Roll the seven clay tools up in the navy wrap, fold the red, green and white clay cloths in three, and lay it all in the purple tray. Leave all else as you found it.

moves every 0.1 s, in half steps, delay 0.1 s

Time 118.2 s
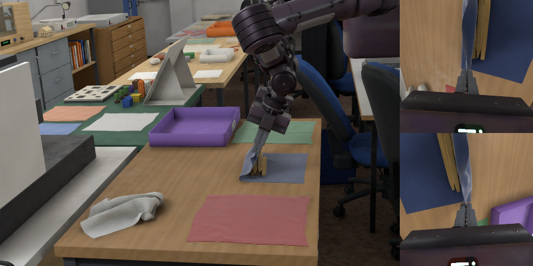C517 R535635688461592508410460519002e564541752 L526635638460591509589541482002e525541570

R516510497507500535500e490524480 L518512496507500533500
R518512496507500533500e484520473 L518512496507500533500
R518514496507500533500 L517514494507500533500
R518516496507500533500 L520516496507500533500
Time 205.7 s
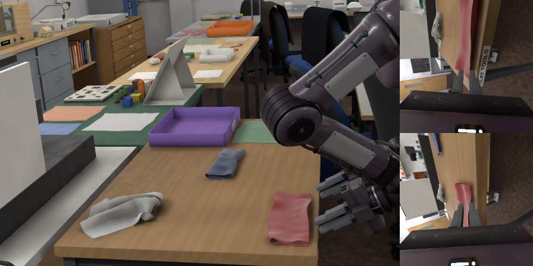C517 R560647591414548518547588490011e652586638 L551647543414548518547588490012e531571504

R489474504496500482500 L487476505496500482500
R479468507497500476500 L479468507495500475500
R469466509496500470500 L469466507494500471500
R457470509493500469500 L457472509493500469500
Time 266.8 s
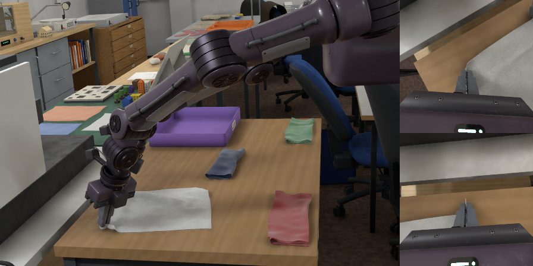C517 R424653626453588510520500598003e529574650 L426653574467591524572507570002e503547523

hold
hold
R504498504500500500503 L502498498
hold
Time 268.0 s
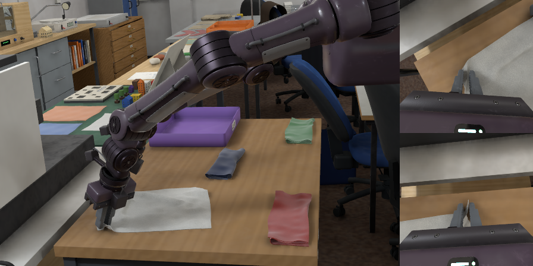C517 R423653627452587510520500598012e529574651 L426653574467591524571507570012e503547523

R506498516 L493498489500498502500
R504498520500500502500 L490498485500498504500
R504496522500500502504 L488496485500500504505
R506492523500502502500 L488494483
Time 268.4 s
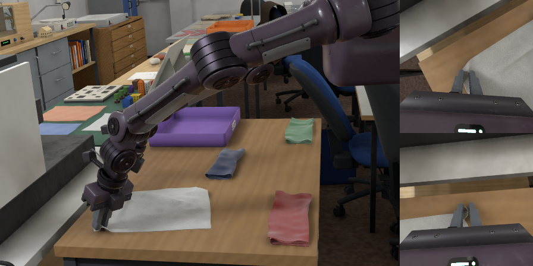C517 R424653631452587510520500598012e530575654 L423653572465590524571509570012e503548522

R508486521498504500500 L492488485496504502500
R510478515494510499500 L499480486492508503500
R511472509490516497500 L505472487490510501500
R514470501487520495500 L511470491488514499500
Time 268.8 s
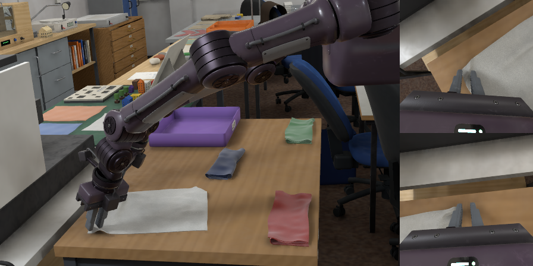C517 R425650635453588510525503597016e532576658 L421650569465591522573512567017e502545521

R517474494487524493506 L516472496488516497505
R517480488485526493500e492498485 L520478502490516497500
R517482486485528493505 L522482504490516497506
R517482486485530493500 L522484504490516497500
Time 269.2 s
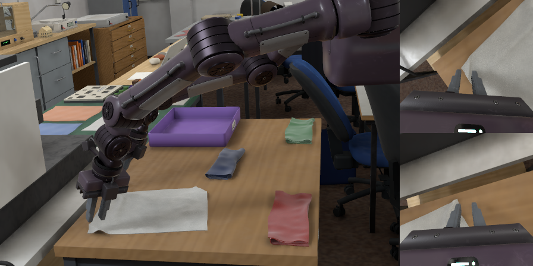C517 R428645634458590509541510591022e533577657 L424645568468593519580516558022e501540521

R518486484485530493506 L523484506490516497505
R519486486487528493500 L524484504490518497500
R516484484487528491505 L525484506492518497506
R517484486487530491500 L522484504492516497500
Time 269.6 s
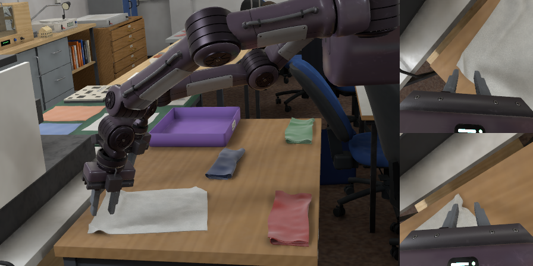C517 R431642630465594507563518576038e533579652 L429642569473595515588518544039e501534521

R518486484487530493506 L522486504490516497505
R518488484489530493500 L521486504489516495500e502498516
R519492486489530491500 L521490504491516495500e501508512
R518496484489530491500 L522496502491516493500e500510518
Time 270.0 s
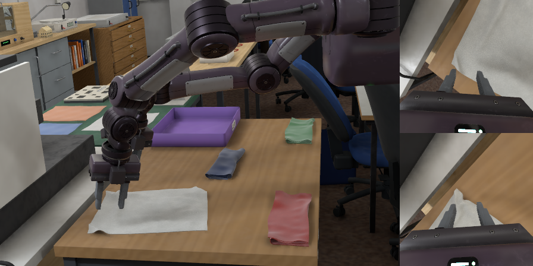C517 R434639627472596506578520560044e534581648 L432639570477597512593518532044e500532522

R518500484491530489500 L520502502491514493500e502510524
R518504484493532489500 L521504504491514493500e503514526
R518504482493532491500 L521504504491516491500e503516530
R520504484493530491500 L521504504493516491500
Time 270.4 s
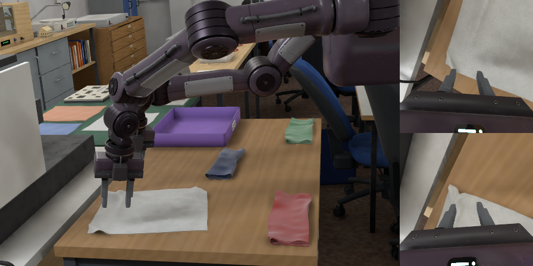C517 R438640623482598504592516535044e534582641 L437640571484598507597514519044e500534526

R518502484493530489500 L522504504493514491500
R518502484493530489500 L520502502491514493500
R517504486495528490500e488484485 L518504502493514493500
R515504488497522492500 L516502502495510492500
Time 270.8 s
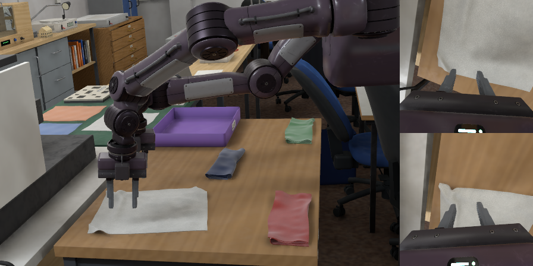C517 R441641620491600502599509512044e534581637 L441641572491600503599509506044e501535531

R511500491497516494500 L514502503496508496500e502520522
R508500495498510496500 L510502499498504498500
R506498497 L506500497
L504498500500500500500
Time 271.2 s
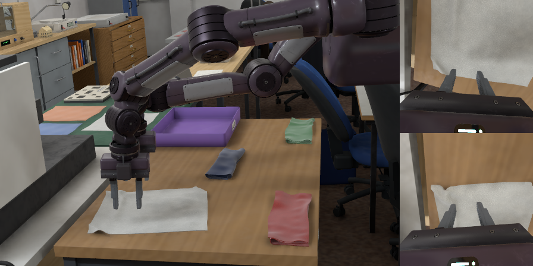C517 R443642618495600501600505501044e533581635 L442642572494600501600505502044e501536533

hold
hold
hold
R502500500
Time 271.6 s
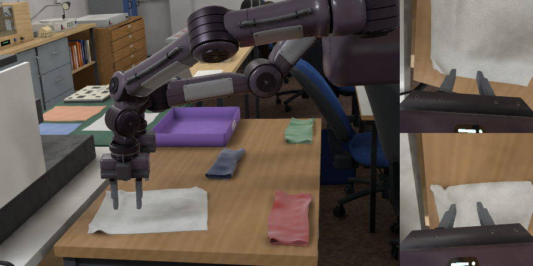C517 R443642618495600501600505501044e534581635 L442642572495600501600505502044e501536533

R502502500 L504502498
R502508500500502498500 L502508498500502498500
R502516500 L502516498498502496500
R502522498500502496500 L502524500498502496500
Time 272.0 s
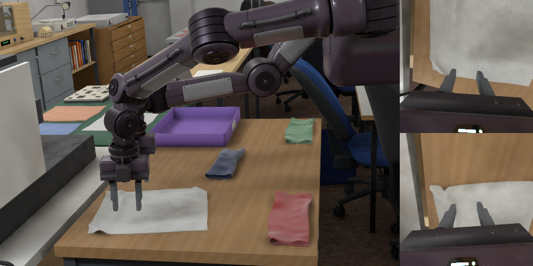C517 R443643618496600501600504500044e533580635 L442643572496600501600504501044e501537534

R502528498499502494500 L502528500500502496500
R502526496500502496500 L504528498500502496500
R502524498500502498500 L504524496500502496500
R504520500 L504518498
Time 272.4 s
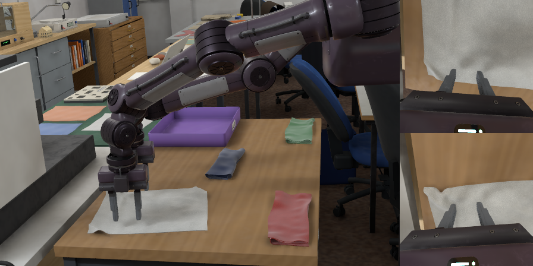C517 R442651617500600500600500499044e529576634 L441651572500600500600500499044e505547544

R504514502500500500500 L506512499
R504510500 L508508497
R504504498500500500500 L508504497
R506502499 L508502495
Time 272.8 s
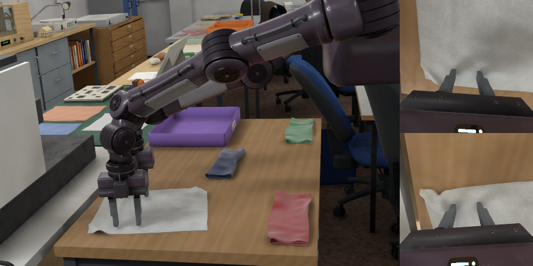C517 R442654617500600500600500499044e528574634 L441653572500600500600500499044e507550548

R506498499500500500497
R506498499500500500509
L508496497
hold
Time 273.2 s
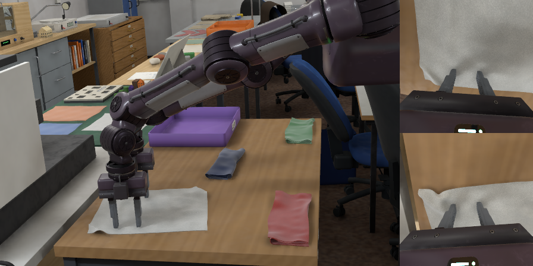C517 R442654617500600500600500499044e527573634 L441654572500600500600500499044e507551548

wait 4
R506496501
R508494501
hold
hold
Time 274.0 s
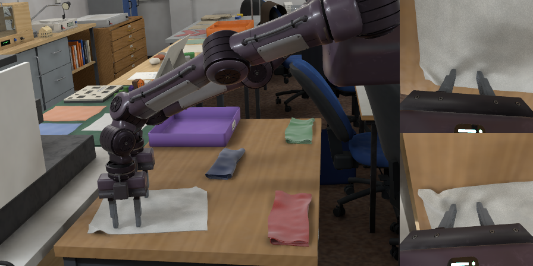C517 R442654617500600500600500499043e528574634 L441654572500600500600500499044e507551548

hold
R506500499 L508498497
R506502499 L508500497
R506502499 L508500497
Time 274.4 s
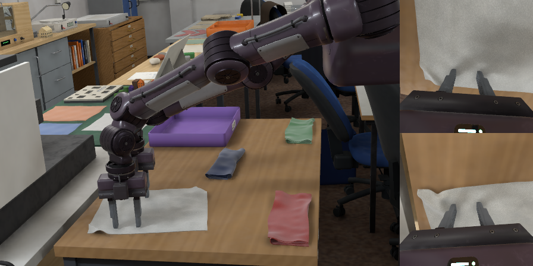C517 R442654617500600500600500499043e527574634 L441654572500600500600500499044e508551549

R506502499 L508500497
hold
R506502499500500500496 L508500497500500500495
L510500497
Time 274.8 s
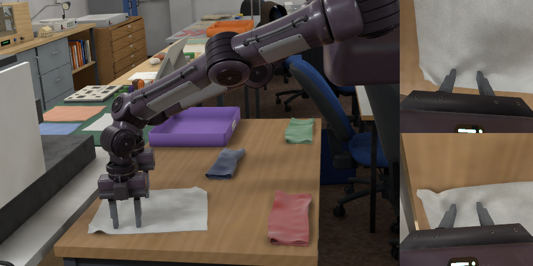C517 R442654617500600500600500499043e527573634 L441654572500600500600500499044e508552549

R510502501500500500490 L512500497500500500490
R512502501500500500490 L512500497500500500490
R512502501500500500490 L512500497500500500497
R510502501500500500496 L514500497
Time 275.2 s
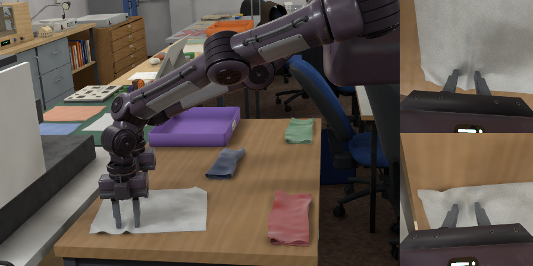C517 R443654617500600500600500499033e529575634 L442654573500600500600500499031e507551548

R510502501500500500493 L514500497500500500496
R512502499 L514500497
R512502499500500500497 L514500497500500500496
R510502501 L514500497
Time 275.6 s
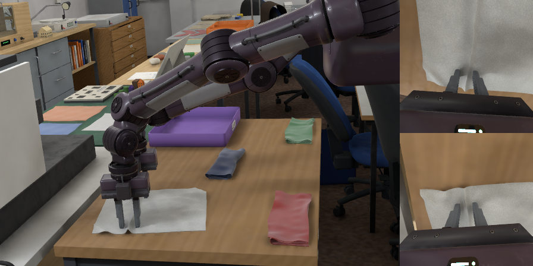C517 R444654617499600500600501499023e530577634 L443654573500600500600500499023e506549545

R510502501500500498496 L512500497500500500496
R512502501 L514500497
R510502501500500500496 L512500497500500500496
R510502501 L512500497
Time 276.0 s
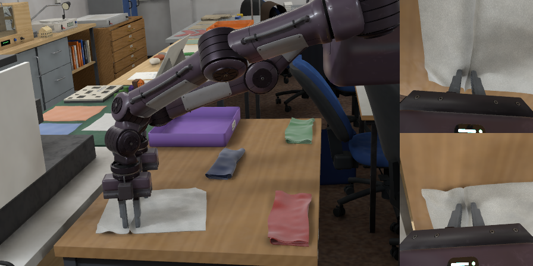C517 R445654617500600500600500499015e531578635 L444654572500600500600500499015e505548543

R510502501500500500496 L512500497500500500496
R512502501 L514500497
R512502501500500500497 L512500497500500500497
R510502501 L512500497
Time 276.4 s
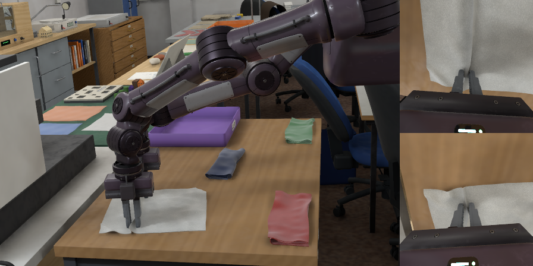C517 R446654617500600500600500499007e532579635 L445654572500600500600500499007e504547542

R510502501500500500497 L510500497500500500497
R510502501 L510500497
R510502501 L512500497
R510502501 L512500499
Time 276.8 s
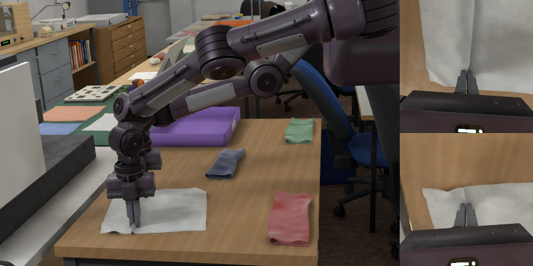C517 R447654617499600500600501499002e534581635 L446654572499600500600501499002e504547540

R510502501 L510500499
hold
R508502499 L508500497
hold
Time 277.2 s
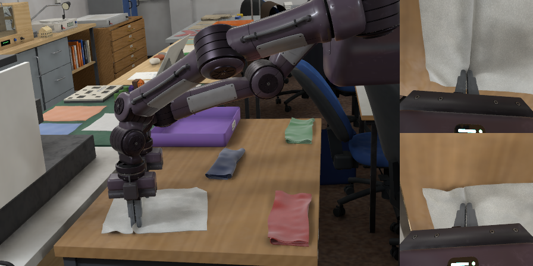C517 R448654617499600500600501499002e535582635 L447654572499600500600501499002e503546539

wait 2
R506500499 L506498497
R506496501 L508492497
R508484501500500502500 L508482499500500502500
R508470499500502504500 L508470499500500504500
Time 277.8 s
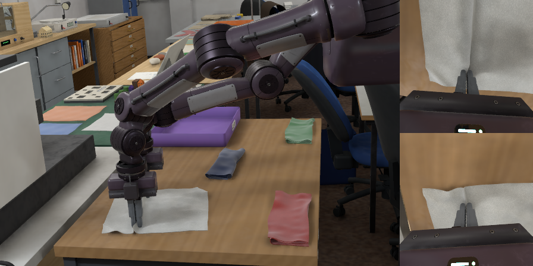C517 R448654617499600500600501499002e536583635 L447654572500600500600500499002e503544536

R510458499501502506500 L512458497501500506500
R514452499503500506500 L516450496501500508500
R522448498503502508500 L520446498503502508500
R528446497501504510500 L522444498503504508500
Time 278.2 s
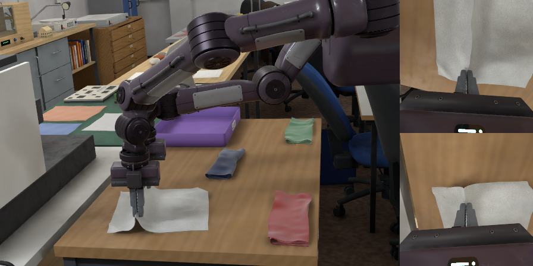C517 R450645617495600501600505498002e542588635 L449644572494600501600506499002e501536525

R532444497501504510500 L526444497501504510500
R534444497503504510500 L530444499501504510500
R534444499503504510500 L530444497501504510500
R534444499501504510500e525512489 L528444497501504512500
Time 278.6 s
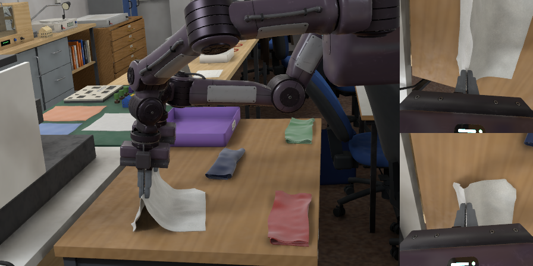C517 R457632616487599503599514495002e552594633 L455632572487599502599513495002e501527514

R536446496501506510500e525512485 L530446497501506510500
R540448496501506510500e529512489 L532448497501506510500
R544452494501506510500e531512491 L536450496501506510500
R548454493501506508500 L538452496501506508500
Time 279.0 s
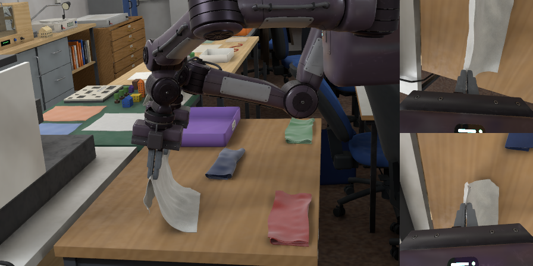C517 R465620616479598504597522491002e559597630 L461620571478598504597522492002e503520505

R550456495501506508500 L540456494501506508500
R548456493501506508500 L538456494501506508500
R548458493501506508500 L538456496499506508500
R548458495501506508500 L540458496499506508500e511472487
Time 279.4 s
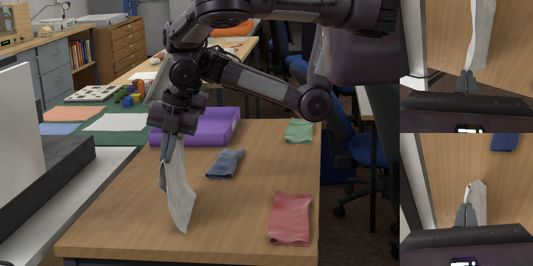C517 R474612614473596506595527487002e566599629 L468612570473596506595527488002e506516500

R550462495499506508500 L540462496499506508500
R550468493499504506500 L542470494499506508500
R549480491500504504500 L544480494
R547490491500504504500e532506503 L546488493500502504500
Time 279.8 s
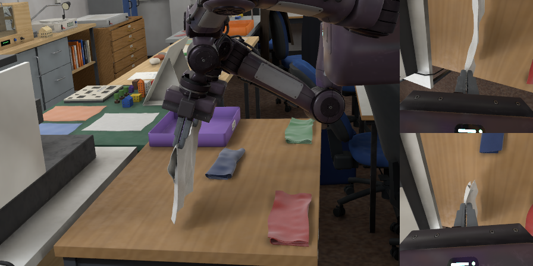C517 R486603612467594507593534483002e575601629 L478603568467594507593534483002e509510495

R548496493500502504500 L545496491
R547498491 L543498492500502502500
R542500494500500502500 L540498494
R534500495 L534498495498500502500
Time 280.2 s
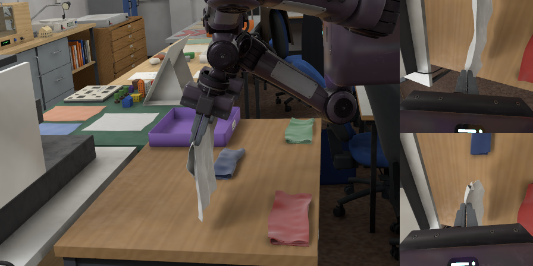C517 R496602610465593507592536482002e583602632 L488602566465593507592536482002e510510493

R522500498 L522500498
R510500499500502500500 L510500501
R504500500 L504500500
hold
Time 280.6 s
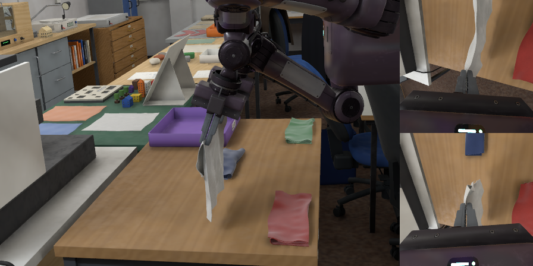C517 R500602610464593508591537481002e585603633 L491602566464593507591537482002e510510493

hold
hold
hold
hold
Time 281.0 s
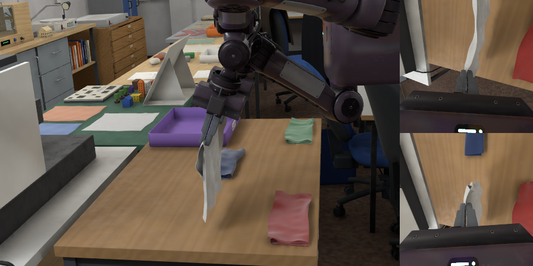C517 R500602609464593508591536481002e585603633 L491602565464593507591536482002e510510493

R500500502
R498502502 L502500504
hold
L502498502500502502500
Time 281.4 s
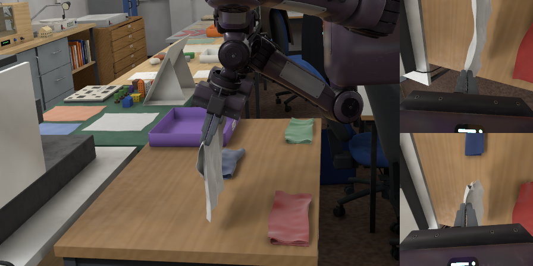C517 R499603610465593508591536481002e585603633 L491602566464593507591536482002e510510494

hold
hold
hold
hold
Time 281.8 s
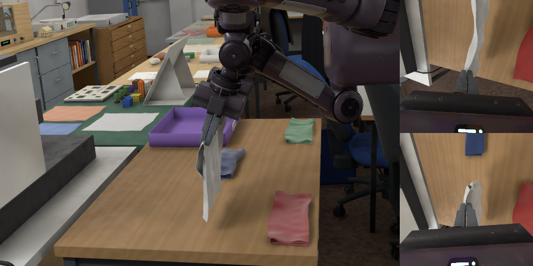C517 R499603610464593508591536481002e585603633 L491602566464593507591537481002e510510493

hold
hold
hold
hold
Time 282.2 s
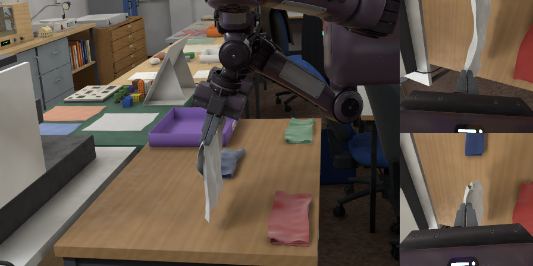C517 R499603610464593508591536481002e585603633 L491602566464593507591537481002e510510493

hold
hold
hold
hold
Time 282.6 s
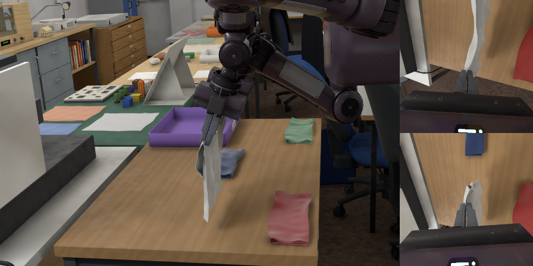C517 R499603610464593508591536481002e585603633 L491602566464593507591537481002e510510493

R502500502 L502500502
R500502502 L500504502
R498510504 L496512500
R494516505 L490518501500498498500
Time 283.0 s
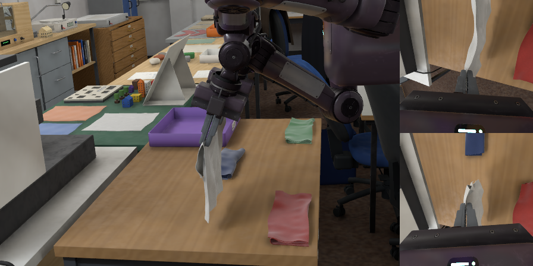C517 R499603610464593508591536481002e585603633 L491603566464593507591537481002e510510494

R488522505498498500500 L484522504e495510507
R483524506 L481526506500500498500e494510505
R477524506500500498500 L475524507500500498500e494510505
R469520509500500496500 L469520507500500496500
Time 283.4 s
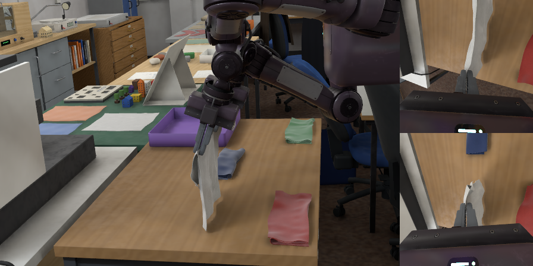C517 R496609611465593507592536482002e585603635 L487609566465594507592535482002e509513495

R465518510498500496500 L465520508500500496500
R463518508498500496500 L463518508500500496500
R461516508 L463516508500500496500
R461516508500500498500 L463516508500500496500
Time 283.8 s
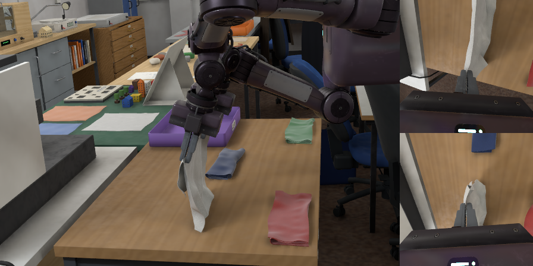C517 R486614613468595506593532481002e578602634 L477614568469595506593532482002e507516498

R463518510500500496500 L463518510500500496500
R465520510500500496500 L465520510500500496500
R467522507498500496500 L467522507500500496500
R467524507497500494500 L467526507500500496500
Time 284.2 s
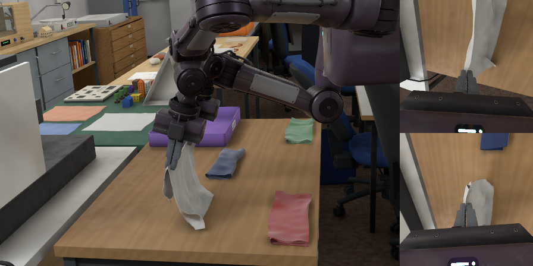C517 R478618614471596506594529481002e572601634 L469618570472596506594528482002e505519501

R469526507499500494500 L469528507498502496500
R469528507500500496500 L469526507497500494500
R469528509500500496500 L469526509499500494500e490512535
R471526507498500496500 L471526509500500496500
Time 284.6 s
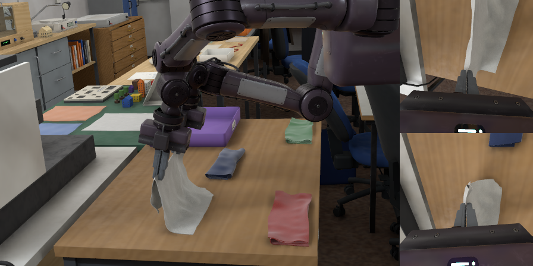C517 R469625616476597505595524481002e564599634 L461625572477597505595523481002e503523508

R475522507498500496500 L474522505500500496500
R480518504 L480518504
R488510503500500498500 L488510503500500498500
R496504500 L496504500
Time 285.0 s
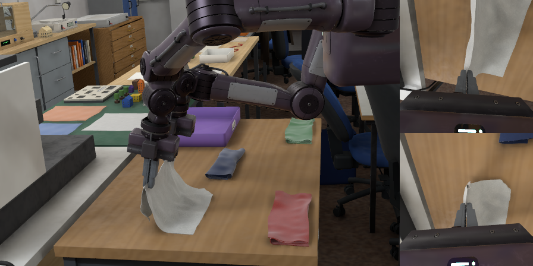C517 R465629617479598504596522481002e561598635 L456630573479598504596521481002e502525512

hold
hold
R502498502
hold
hold
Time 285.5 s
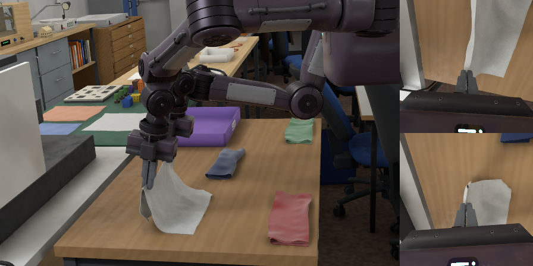C517 R464630617479598504596521481002e560598635 L455630573480598504596521481002e501526513

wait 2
R504500500500500502500 L504500500500500502500
R506502499500500504500 L506502499500500504500
R510508499503500508500 L512508499501500510500
R516512498503500514500 L516512498504500516500
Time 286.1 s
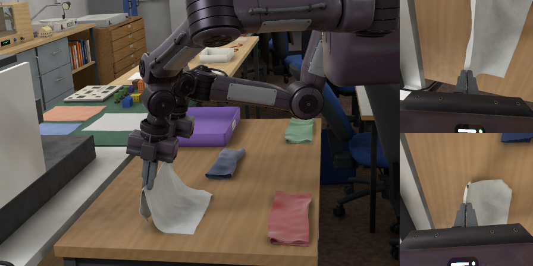C517 R465630617477597504595523481002e562599637 L456630573477597505596523481002e502526511

R522514498504500520500 L522514496504500520500
R528516495504500524500 L527516493504500524500
R531516493505500528500 L532516495505500528500
R531514493505500528500 L534514495507500529500
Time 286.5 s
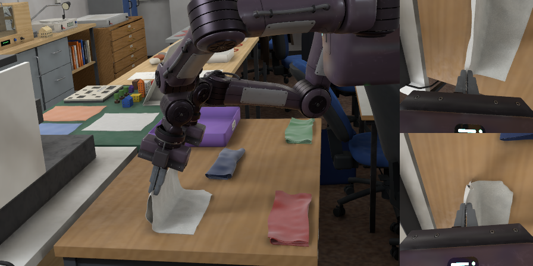C517 R469633616464593507591536482002e568600648 L460634572465593507591536482002e503528506

R533514493505500528500e500460615 L534514495507500529500
R533514491505500528500e479444609 L533516493505500528500
R531518493505498526500e461438590 L532516495505502526500e510532479
R527518493504498524500e446438564 L526516495506502523500e513538474
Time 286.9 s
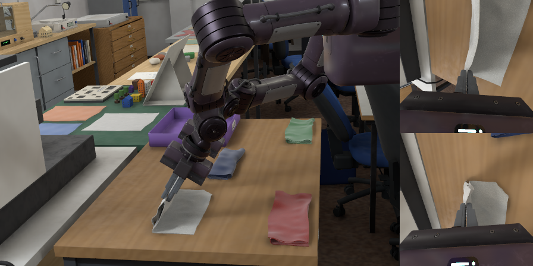C517 R476637614443582512580558484002e565587679 L468637570443581511580558484002e505534500

R529520491504500522500e438444539 L526518495506500523500e511532485
R529520491504500522500e431450513 L526516495504500524500e502522502
R530522495504500522500e431462493 L526518495504500522500e496516517
R528524497504500520500e439480474 L524520496504500520500e490510535
